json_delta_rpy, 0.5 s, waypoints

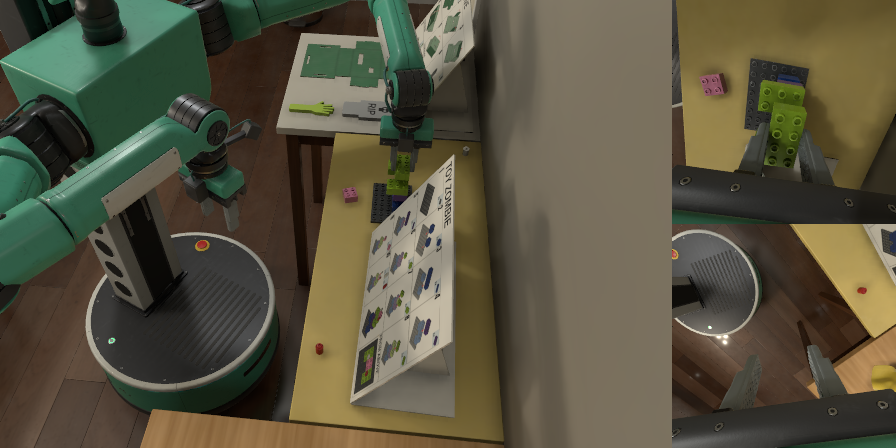R 409 -145 280, 0 1 -100, 99 -11 0, 51. L 567 282 131, 0 0 -100, 91 42 0, 31. Camera 945 -644 1061, -34 56 -75, 86 51 0

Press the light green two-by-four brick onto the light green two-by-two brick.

{"right": {"position": {"x": 0.1, "y": -0.2, "z": -0.1}}, "left": {"position": {"x": -0.1, "y": -0.5, "z": -8.9}, "rotation": {"roll": 0.6, "pitch": -0.5, "yaw": 0.0}, "grip": 0.00}}
